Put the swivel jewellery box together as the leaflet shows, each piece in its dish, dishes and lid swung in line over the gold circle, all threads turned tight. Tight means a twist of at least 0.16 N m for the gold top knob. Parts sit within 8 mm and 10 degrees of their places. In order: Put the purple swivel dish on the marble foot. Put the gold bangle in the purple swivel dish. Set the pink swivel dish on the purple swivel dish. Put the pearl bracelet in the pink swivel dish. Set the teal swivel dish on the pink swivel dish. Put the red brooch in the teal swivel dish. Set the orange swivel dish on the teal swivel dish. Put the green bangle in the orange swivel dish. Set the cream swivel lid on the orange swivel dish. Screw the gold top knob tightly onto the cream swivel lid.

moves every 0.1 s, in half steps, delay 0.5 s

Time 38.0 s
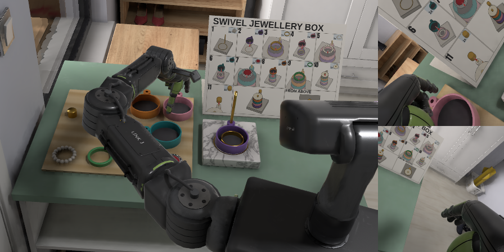C541 R625656443500600499529501596096t515488623i521606624m504606625r487607622l472604602e683632386 L509723543500600500454500411072t515512623i515394624m506456574r490460566l479461560e467664453

hold
Lt500490502i500510502
hold
Li500509501
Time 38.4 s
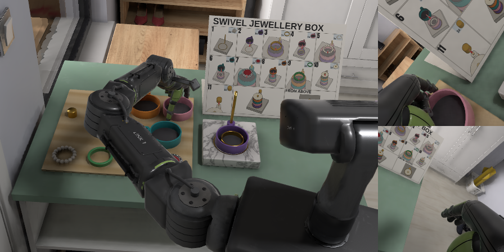C541 R625656443500600499529501596096t515488623i521606624m504606625r487607622l472604602e683631386 L509730543500600500454500411072t515512623i515394624m506456574r490460566l479461560e468666453

Lt500493502i500508502
Lt501477503i501523503m500500497r500500498l500500498
Lt501461501i502538501r500500497l501500497
Lt501456499i502543498m500500497
Lm500500497r500500497l501499497
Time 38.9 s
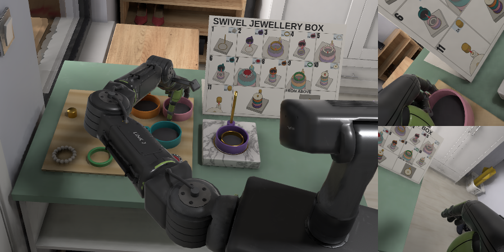C541 R625656443500600499529501596096t515488623i521606624m504606625r487607622l472604602e683631385 L510730543500600500454500411063t515507624i515401625m506456574r490460566l479461560e468666453

Lm500500497r500500497
Lt501460498m500500497l500500498
Lm500500497r499500497l500500498
hold
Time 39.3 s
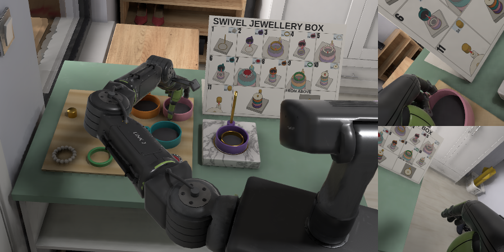C541 R625656443500600499529501596096t515488623i521606624m504606625r487607622l472604602e683631385 L510730543500600500454500411059t515504625i515403626m506456571r491460564l479461557e468666453

L500498498m500500497r500499497l500499498
hold
L500500498t501459499m500500497r500499498l500499498
hold
hold
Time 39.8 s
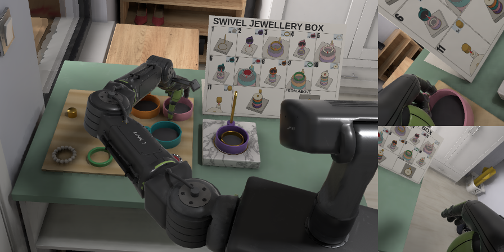C541 R625656443500600499529501596096t515488623i521606624m504606625r487607622l472604602e683631385 L510730543500600500454500411059t515503625i514403625m507456567r490460559l479460554e468666453

L500480498m500499499r500499499l500499499
L503456496
L512428488
L521412474
L534406462
L545408454e488458486
L551414447
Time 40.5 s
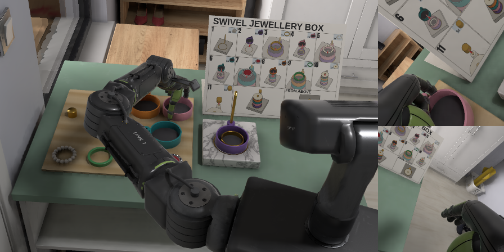C541 R625656443500600499529501596096t515488623i521606624m504606625r487607622l472604602e683631386 L509729543500600500454500411059t515504625i514403625m507456563r490458557l478459551e468666453

L556418441
L557424438
L559426436t500459499i504541498r499499500
L562434432e509466498
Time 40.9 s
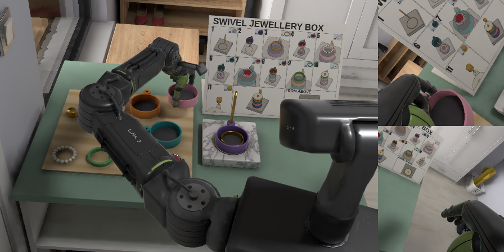C541 R625656443500600499529501596096t515488623i521606624m504606625r487607622l472604602e683631385 L514712538500600500454500411059t515504625i514403625m507455563r490458556l478458551e465659450

L566440431e513462498
L566454431
L561470436
L548494450
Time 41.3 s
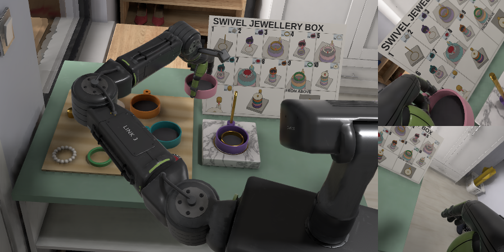C541 R625656443500600499529501596096t515488623i521606624m504606625r487607622l472604602e683631386 L526694526500600501454501411059t515504625i514403625m507455563r490458556l478458551e463651447

L533514464
L518526479t503459499
L506528491
L500518498
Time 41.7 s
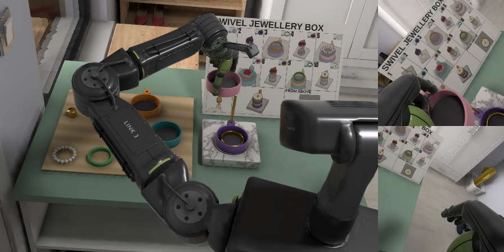C541 R625656443500600499529501596096t515488623i521606624m504606625r487607622l472604602e683632386 L539682511500600501454500411059t514504625i517403626m507455563r490457556l478458551e465644447

hold
L500498498
Lt504459499i501541498
hold
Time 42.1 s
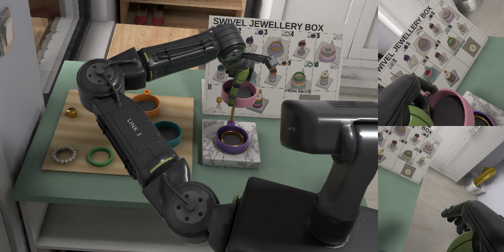C541 R625656443500600499529501596096t515488623i521606624m504606625r487607622l472604602e683632386 L547684503500600500454500411059t514504625i517403626m507455563r490457556l478458551e467644448

L498504500
L498510502
L498512500
L500512498502498498500
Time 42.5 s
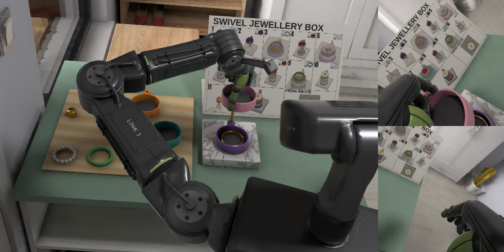C541 R625656443500600499529501596096t515488623i521606624m504606625r487607622l472604602e683632386 L547687503500600500454500411059t514504625i517403626m507455563r490457556l478458551e466645448

L500512498
L500512498
L500512498
L500512498
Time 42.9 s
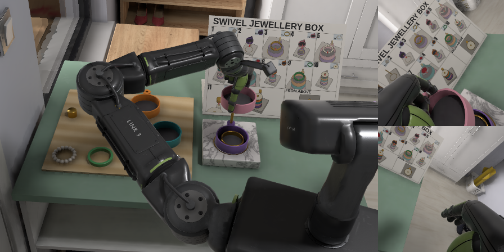C541 R625656443500600499529501596096t515488623i521606624m504606625r487607622l472604602e683632386 L547688504500600500454500411059t516504625i516403626m507455563r490457556l478458551e466645448

hold
hold
hold
L500512498e500498500
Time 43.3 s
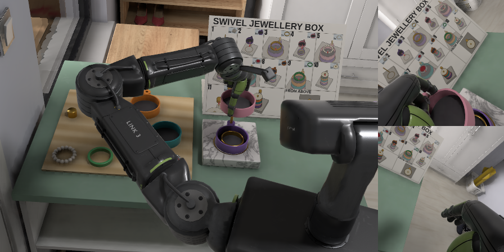C541 R625656443500600499529501596096t515488623i521606624m504606625r487607622l472604602e683632386 L547692504500600501455501411059t516504625i516403626m507455563r490457556l478458551e466647448

L500528498
L500542498
L498552498
L500556498
L500556498
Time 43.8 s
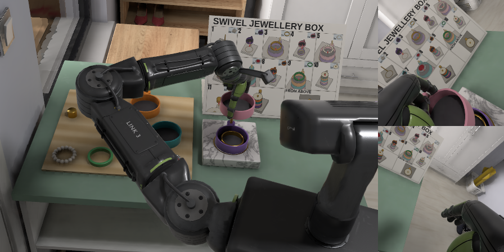C541 R625656443500600499529501596096t515488623i521606624m504606625r487607622l472604602e683632386 L547693504500600501455501411059t516504625i516403626m507455563r490457556l478458551e465648449

L498550498
L500542498
L500530498e507506505
L500520498t502469501i500531500
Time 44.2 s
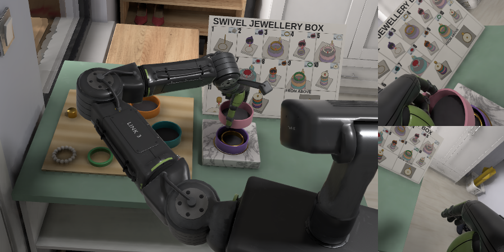C541 R625656443500600499529501596096t515488623i521606624m504606625r487607622l472604602e683631386 L547702504500600501455501411059t516504625i516403626m507455563r490457556l478458551e465650449

L500506500t501489502i500510502
Lt500501500i500499500
L498500500500500502500t500503500i501497500
Lt500504499i501496499
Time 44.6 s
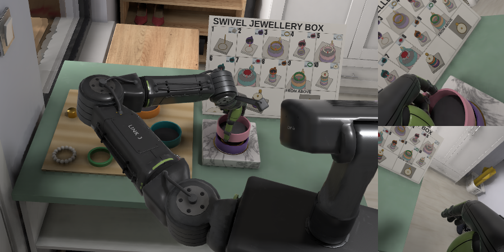C541 R625656443500600499529501596096t515488623i521606624m504606625r487607622l472604602e683631386 L547714503500600501455501411059t516504625i516403626m507455563r490457556l478458551e465655450

L500498498t499505499i500494499m500501505r500502503l500502504
Lt498504498i499494498m500501506r501503504l500501503
Lt499503499m500500506r500501505l501502506
Li499499500m500500506r500500503l501500503
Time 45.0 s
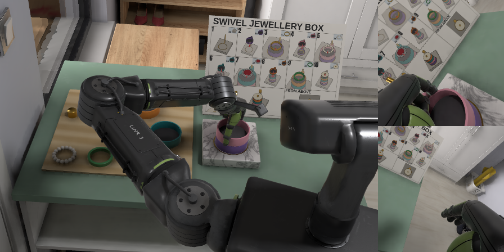C541 R625656442500600500529501596096t515488623i521606624m504606625r487607622l472604602e683631386 L547717504501600501455501411062t517506625i516402626m507455563r490457556l478458551e466655451

Lm500500505r500500502l500500503
L500498498m500501504r500500502l500500502
Lr500500502
Lm500500501r500500502
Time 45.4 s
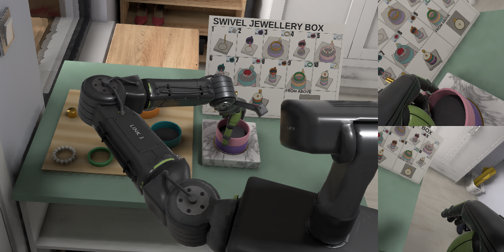C541 R625656443500600499529501596096t515488623i521606624m504606625r487607622l472604602e683631386 L547717504500600501455500411071t516511623i516395624m507456566r490459559l478460553e466655451

Lr500500502l501500501
Lr500500502
hold
Ll500501501
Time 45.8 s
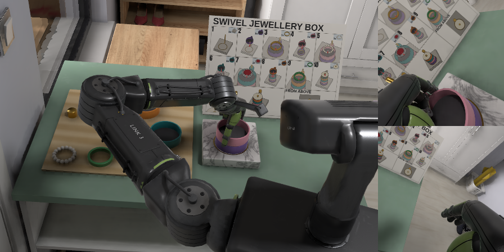C541 R625656443500600499529501596096t515488623i521606624m504606625r487607622l472604602e683631386 L547717504500600501455501411072t516513623i515395624m507457573r490459563l478460558e466655451

hold
hold
hold
hold
hold
Li500498499
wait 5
Li500496498
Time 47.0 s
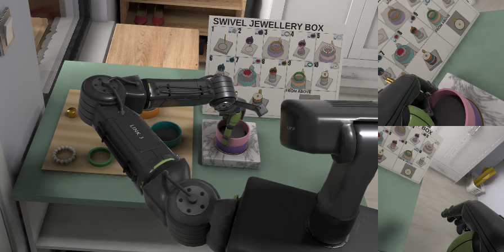C541 R625656443500600499529501596096t515488623i521606624m504606625r487607622l472604602e683631386 L547717504500600501455501411072t516513623i515395624m506456574r490459565l478461560e466655451

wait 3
Li500495498
hold
hold
Li500499499
hold
Li500499500
Li500498499
Li500498499
hold
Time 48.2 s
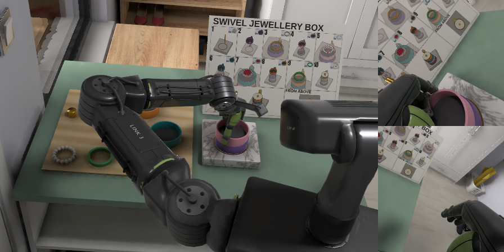C541 R625656443500600499529501596096t515488623i521606624m504606625r487607622l472604602e683631386 L547717504500600501455501411073t516513623i515394623m506456574r490459565l478461560e466655451

hold
hold
hold
hold
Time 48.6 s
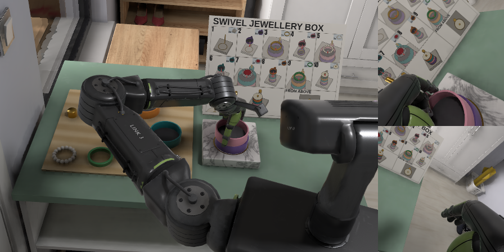C541 R625656443500600499529501596096t515488623i521606624m504606625r487607622l472604602e683631386 L547717504500600501455501411072t516513623i515395624m506456574r490459565l478461560e466655451

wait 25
L500492498
L500484498
L500476498
L500468498
L500452498
L499442496
L490444486
L478452477
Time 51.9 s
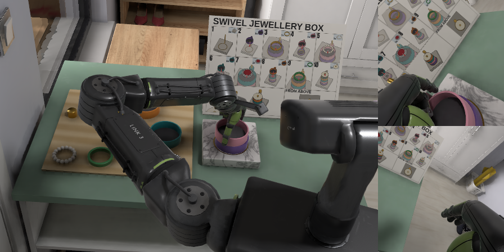C541 R625656443500600499529501596096t515488623i521606624m504606625r487607622l472604602e683631386 L547715504500600501455501411072t516513623i515394623m506456574r490459565l478461560e466655451

L457466471e460496464
L437480468t500489502i500510502e446508451
L422490469500498500500t500482502i500519502e440522442
L418494472500494500500
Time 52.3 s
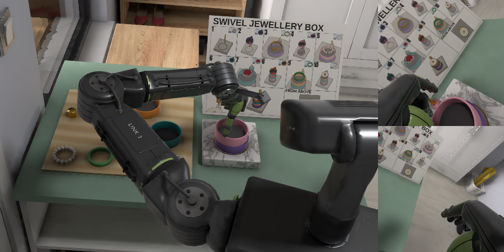C541 R625656443500600499529501596096t515488623i521606624m504606625r487607622l472604602e683631386 L547706504500600501455501411072t516513623i515394623m506456574r490459565l478461560e465652450

L417498476498484500500t500489500i500513500
L418500480498474500500t500490500i500512500
L418502482500468500500t500487500i500512500
L418502482500464502500t500488500i500512500
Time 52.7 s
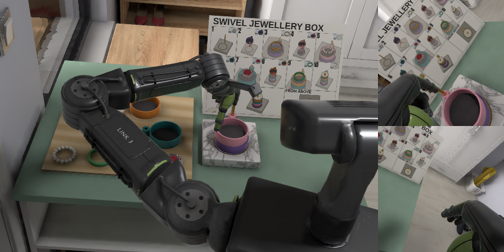C541 R625656443500600499529501596096t515488623i521606624m504606625r487607622l472604602e683631386 L538699498500600501455501411070t516511623i515396624m506456574r490459565l478461560e457651442

L417504484498462502500t500490500i500510500
L417506486498462500500t500491500i500505500
L417508486500462500500t500499499i500503499
L417506486500462502500t501487497i502516496m500500498r500500499l501499498
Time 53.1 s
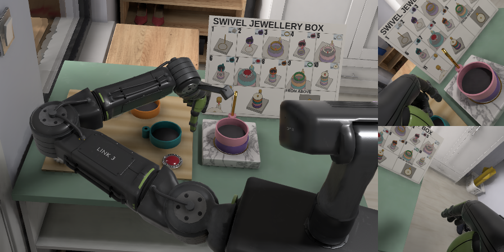C541 R625656443500600499529501596096t515488623i521606624m504606625r487607622l472604602e683632386 L519698493501600501466501406041t516493625i515417625m506456574r490459565l478461560e446658428

L417508488500462502500t500495499i500505499m499500500r500501500l501500500
L416510490500462500500t501483496i502514496m500500498r500500498l500500498e491528460
L418510491498462500500t499504501i499492502m500500502r500500501l500500501e492526466
L418512491498462502500e495522471
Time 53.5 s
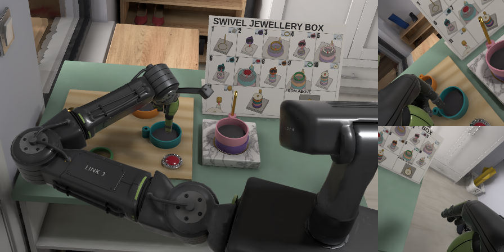C541 R625656442500600499529501596096t515488623i521606624m504606625r487607622l472604602e683632386 L501700490501600500493501400021t515479625i515430625m507456574r490459565l478461560e440665417

L418514491500462502500i498490503m500500502
L420514493500464500500i499496501
L420518491500464502500
L420520491500462502500
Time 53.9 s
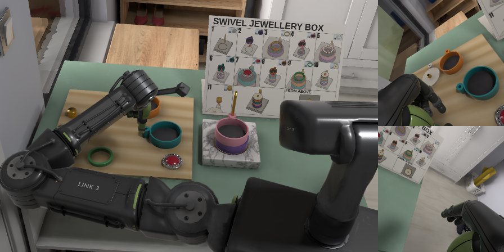C541 R625656442500600499529501596096t515488623i521606624m504606625r487607622l472604602e683632386 L482702487500600501523501403007t516470623i516439623m506456573r490460565l479461559e437671407

L422524493500462500500
L423530496500464500500e500510488
L434540495500470502500
L450544497500478502500
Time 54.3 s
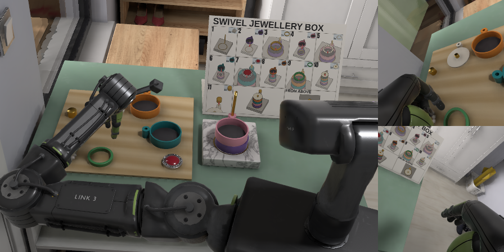C541 R625656442500600500529500596096t515488623i521606624m504606625r487607622l472604602e683631386 L463705486501600500549500413016t515475624i515432625m506456574r490459566l479461560e436675400

L474542497500488500500
L492532498
L500518498
hold
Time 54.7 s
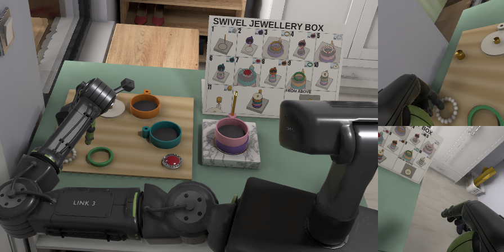C541 R625656442500600500529500596096t515488623i521606624m504606625r487607622l472604602e683631385 L445711484501600500572499431016t515476624i515432625m506456574r490459566l479461560e436677396

hold
hold
hold
hold
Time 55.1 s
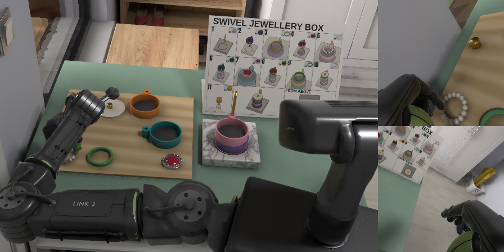C541 R625656442500600500529500596096t515488623i521606624m504606625r487607622l472604602e683632385 L438721484501600500579499439016t515476624i515432625m506456574r490459566l479461560e436678394

L504496503
hold
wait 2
L502512500t500498500i500503499
L504526503t501494499i501507498m500500498r500500498l500500498
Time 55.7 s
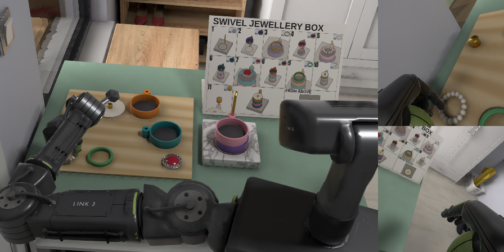C541 R625656442500600500529500596096t515488623i521606624m504606625r487607622l472604602e683631385 L438721484501600500579500439016t515476624i515432625m506456574r490459566l479461560e436678394

L504532503t500499500i500502500m500500499r500501500l500501500
L502530500t500496499i500504499m500500498r500500499l500500499
L500524498t499503501i499496501m500500501r500500501l500500501
L502518498t500498500i500501500e500506498
Lt501494499i501505499m500500497r500499498l501499498
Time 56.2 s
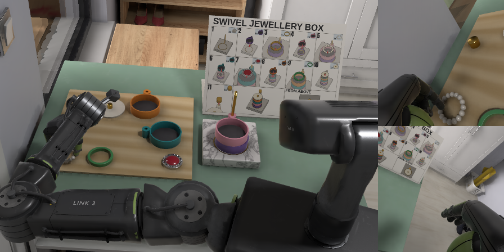C541 R625656442500600500529500596096t515488623i521606624m504606625r487607622l472604602e683631385 L438722484501600500579499439016t515475624i515432625m506456574r490459566l479461560e436677395

L502500500t500498500i500501500m500500501r500500501l501500500
Lt499502501i499498501
Lt499499501i499500501
Ll500500501
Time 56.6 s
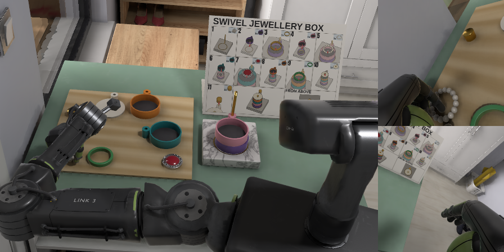C541 R625656442500600500529500596096t515488623i521606624m504606625r487607622l472604602e683631385 L438729484501600500579499439010t515472624i516436624m506456573r490460565l478461559e436677395

Lt500495500i500504500
Lt500495500i500505500
Lt500496500
Lt500496500i501505500
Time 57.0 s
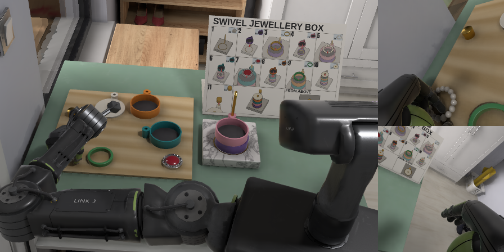C541 R625656442500600500529500596096t515488623i521606624m504606625r487607622l472604602e683632385 L438731484501600500579500439008t515470624i516437625m507457574r490460566l479461559e436677395

Lt500496500i501506500
Lt500496500i501506500
Lt500498499i500503499
Lt501494498i501507497m500500498r500500498l500500499
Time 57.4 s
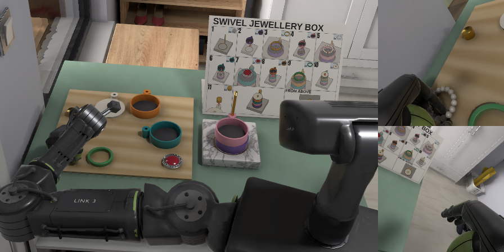C541 R625656442500600500529500596096t515488623i521606624m504606625r487607622l472604602e683632386 L438730484500600500579500439004t515467624i515439626m507457574r490460566l479461560e436677395

Lt501492497i502509496m500500497r500500497l500500497
Ll501500497
Lt501491497i502509497m500500497r500500497
Li501509497m500500497r500500497l501499497
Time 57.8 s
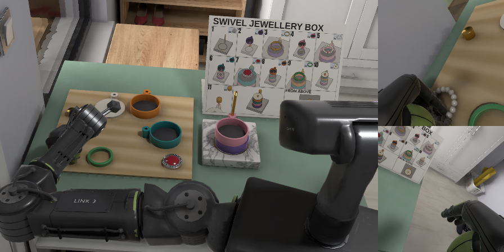C541 R625656442500600500529500596096t515488623i521606624m504606625r487607622l472604602e683632386 L438730484500600500579500439000t515463625i516442627m507457574r490460566l479461560e436677395

Lm500500497
Lm500500497r500500497
Lm500500497r500500497l500500498
L502494498
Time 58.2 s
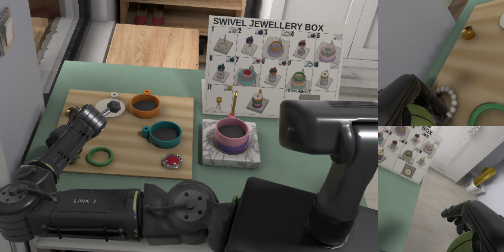C541 R625656442500600500529500596096t515488623i521606624m504606625r487607622l472604602e683632386 L438731484500600500579500439000t515463624i517443625m507456572r490460564l479461557e436677395

L502484498m500500497r500499497l500500498
L506470501
L514458501
L534448504500502502500m500499498r499499499l500499499
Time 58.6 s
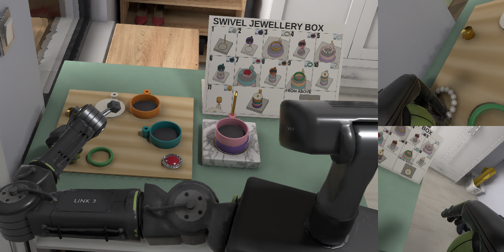C541 R625656442500600500529500596096t515488623i521606624m504606625r487607622l472604602e683632385 L438731484501600500579500439000t515462624i516443625m507456568r490460560l479460554e436677395

L558442507500504500500
L578442509498508498500
L590446511498514498500m500500499r500499499l500499499
L595450512496518497500
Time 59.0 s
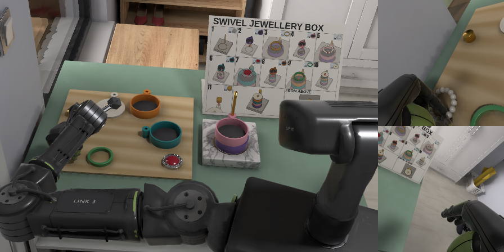C541 R625656442500600500529500596096t515488623i521606624m504606625r487607622l472604602e683632385 L439726484501600500579499439000t515462624i516443625m507456565r490459557l479460552e436677395

L597456512496522497500
L602460511494526497500
L604462512495530495500
L604466512495534495500
